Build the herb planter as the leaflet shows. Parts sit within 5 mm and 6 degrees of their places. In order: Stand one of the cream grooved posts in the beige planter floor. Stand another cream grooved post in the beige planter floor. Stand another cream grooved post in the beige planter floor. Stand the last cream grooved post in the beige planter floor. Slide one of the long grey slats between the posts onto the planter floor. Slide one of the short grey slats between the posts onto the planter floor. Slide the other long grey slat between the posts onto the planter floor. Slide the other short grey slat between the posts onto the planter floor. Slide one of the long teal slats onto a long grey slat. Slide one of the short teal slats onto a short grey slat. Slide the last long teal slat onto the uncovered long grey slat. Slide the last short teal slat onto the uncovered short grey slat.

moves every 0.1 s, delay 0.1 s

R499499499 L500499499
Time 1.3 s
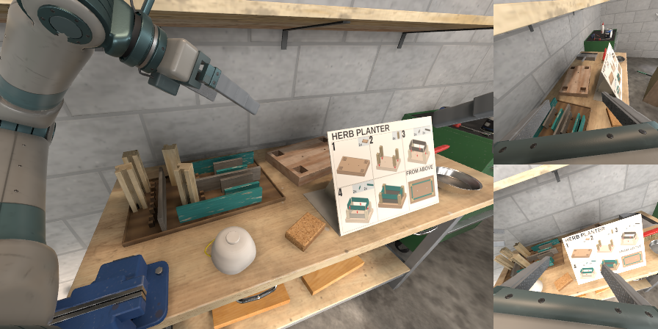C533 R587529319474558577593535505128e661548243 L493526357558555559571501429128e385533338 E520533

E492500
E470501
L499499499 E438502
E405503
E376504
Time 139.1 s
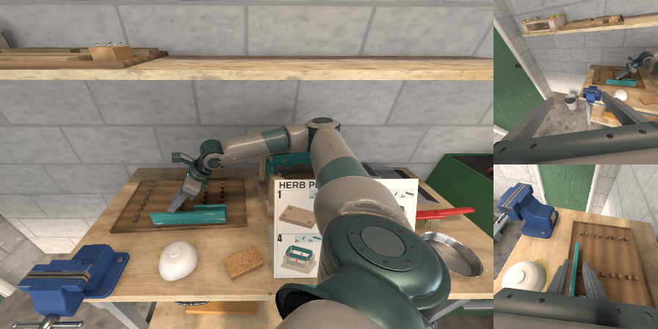C535 R434628366439579497495501600034e558565382 L394524215465555576591502540128e380544114 E451535

R501506499
hold
hold
hold
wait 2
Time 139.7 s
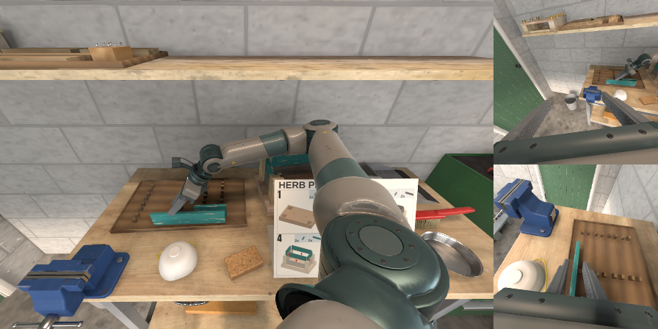C535 R433630366438579497496501600034e558566382 L393524215465555576591502540128e380544114 E451535

R501499500
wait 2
R502506501
R502513501
R502523501501500500500
R501527500
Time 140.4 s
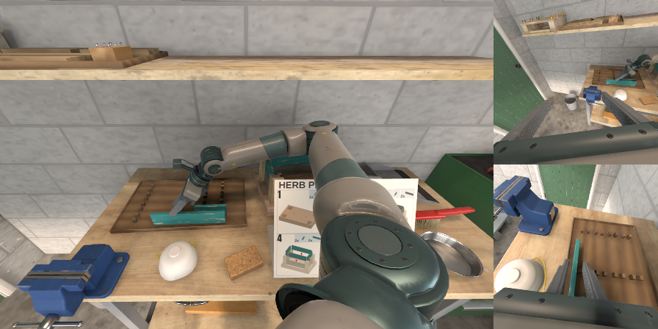C535 R434634366439579497496501600034e558567381 L393524215465555576591502540128e380544114 E451535

R500524499
R501517499
R501508499
hold
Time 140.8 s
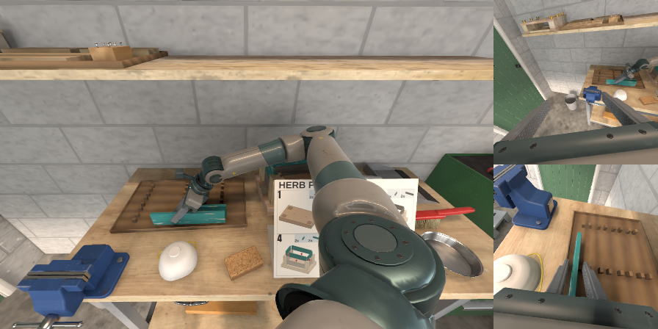C535 R434641366439579497496500600034e558571381 L393524215465555576591502540128e380544114 E451535

hold
hold
R500499500500499500466
hold
hold
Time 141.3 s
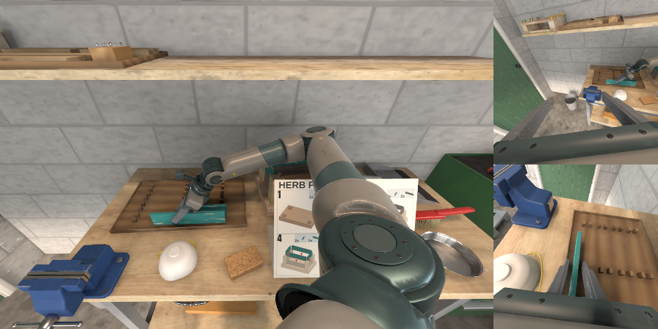C535 R434641366439579497495500600011e557571381 L393524215465555576591502540128e380544114 E451535

R501499499
R501496499
R501489499
R501475500
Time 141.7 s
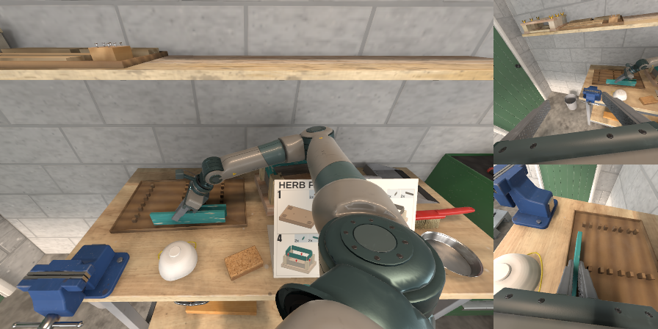C535 R434640366439579497495500600011e558571381 L393524215465555576591502540128e380544114 E451535

R501460499
R503450499
R507447498
R516447497
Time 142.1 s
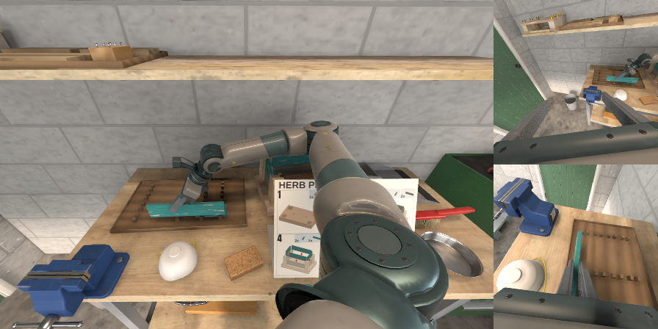C535 R434625366438579497495500600011e560565381 L393524215465555576591502540128e380544114 E451535

R527447494e525478495
R538448492e537476492
R546452490500499500500
R553459488499498500500
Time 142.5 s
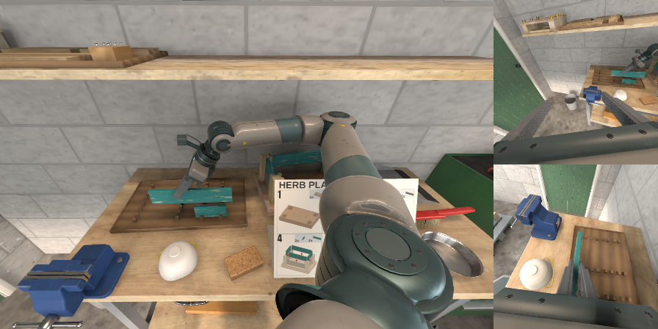C535 R446606364438579497495500600011e571557379 L394524215465555576592502540128e380544114 E451535

R558465488499496500500
R562473489499496500500
R565480490500495500500
R567487492500496500500
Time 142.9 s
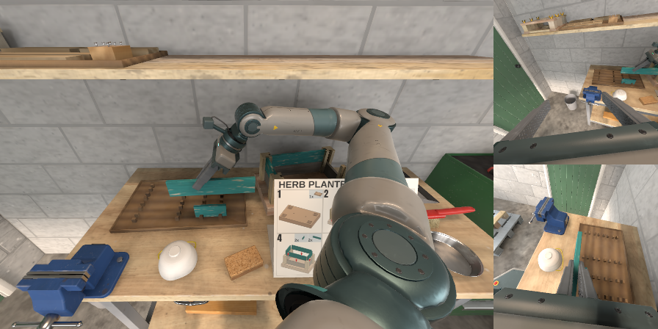C535 R467596360438578494491500600011e592554369 L393524216465555576592502540128e380544114 E451535

R568492496500495499500
R568497501500496499500
R568500505500495499500
R568503510499496500500e550506447
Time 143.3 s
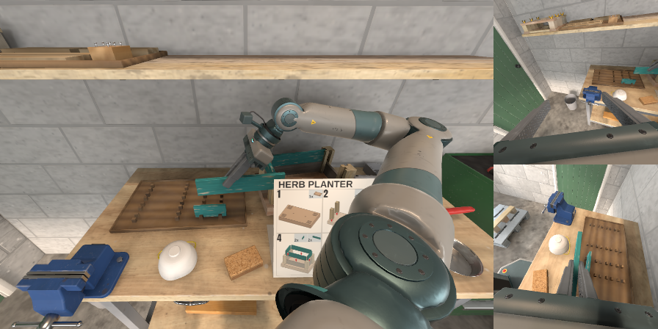C535 R490594360439579491485499599011e614555352 L393524216465555576592502540128e380544115 E451535

R567503514499496500500e542508449 Le501499499
R566504519500497500500e533508454
R564503523500497499500e527506460
R563502526e521506466
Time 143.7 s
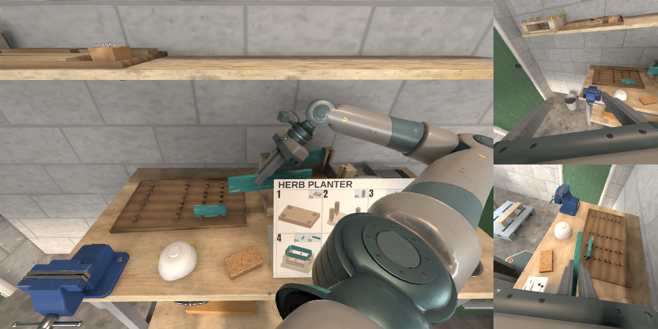C535 R513595366439578488481500598011e628558334 L393524216465555576591502540128e379544114 E451535

R561500529e517505471
R560499533e512503479
R558497536e507503486 Le499500502
R556496537e503502494
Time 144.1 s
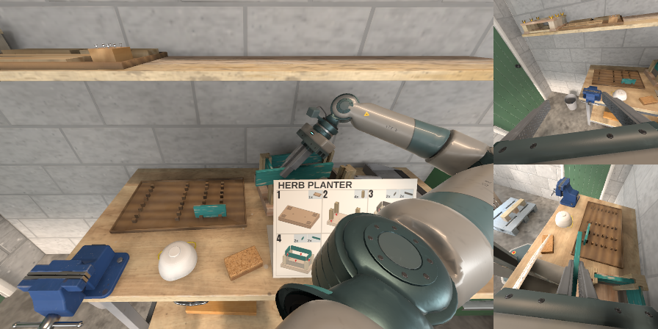C535 R535595378439578487480501598011e632559326 L393524216465555576591502540128e379544115 E451535

R552495537e500500500
R544497533e499500502
R534500526
R522504518
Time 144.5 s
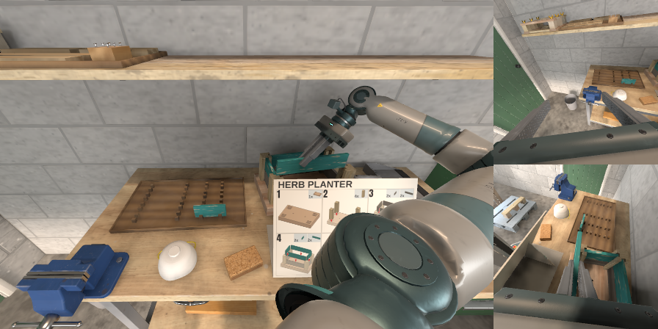C535 R551594389439578487480500598011e632560326 L393524216465555576591502540128e380544114 E451535

R511509509
R503509503
hold
R500502499
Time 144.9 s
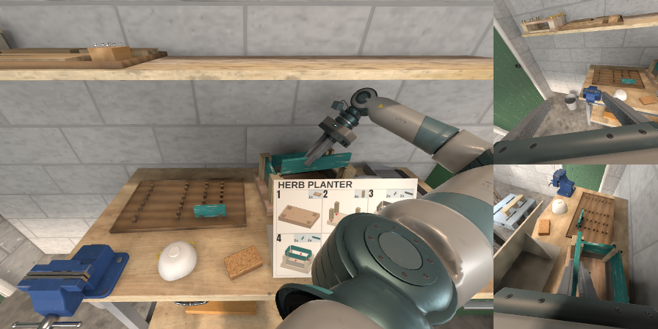C535 R554597392440579487480501598011e632560326 L393524216465555576591502540128e380544114 E451535

hold
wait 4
R499498499
hold
hold
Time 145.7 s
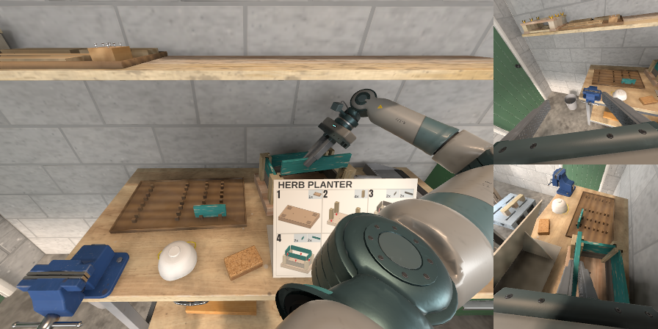C535 R553598392440579488480501598011e632560326 L393524216465555576591502540128e380544114 E451535

hold
R500500498501500500500
R500502497
R500505497
R500508498
